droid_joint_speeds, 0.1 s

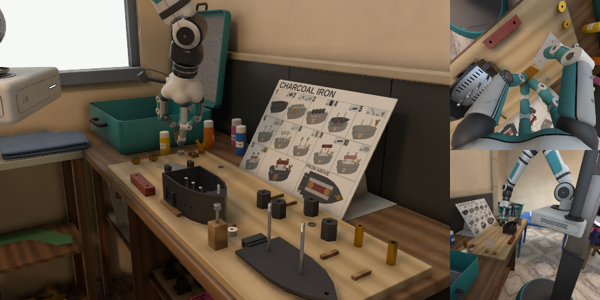R joints -9 26 122 30 42 -41, 459 148 178, -14 31 -94, 90 43 1, 3, tips 0 -6 145, 58 -19 147, 6 9 144, -7 9 144, -58 -19 147. Torso joints 768. Base. Camera 473 -901 428, 10 95 -29, 99 -10 -1

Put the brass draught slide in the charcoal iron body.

[0.60, -0.10, 0.19, -0.17, 0.07, -0.47, 1.00, 0.000, 0.000, 0.000, 0.000, 0.000, 0.000, 0.000, 0.000, 0.000, 0.000, 0.000, 0.000, 0.000, 0.000, 0.000, 0.000, 0.000, 0.000, 0.00]
